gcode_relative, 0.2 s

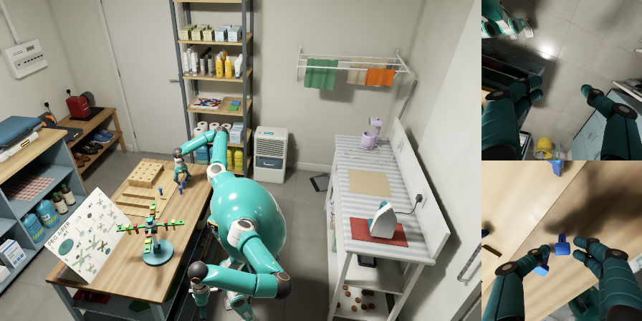R 251 -537 887, -1 0 -100, -96 -28 1, 34, tips 0 -26 145, 12 26 147, -12 25 147. L 295 465 1042, 1 1 -100, 16 99 1, 59, tips 0 39 145, 12 -37 146, -12 -37 146. Base. Camera 322 1119 2201, -23 -78 -58, -96 29 -2

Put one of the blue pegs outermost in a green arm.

T1 G91 G1 X0.0 Y0.0 Z0.0 A0.0 B0.0 C0.0 S27.6
T1 M100 (thumb) 0.0 4.6 -0.2
T1 M100 (index) 0.0 -7.7 0.1
T1 M100 (middle) 0.0 -6.0 0.0
T2 G91 G1 X0.0 Y0.0 Z0.0 A0.0 B0.0 C0.0 S59.7
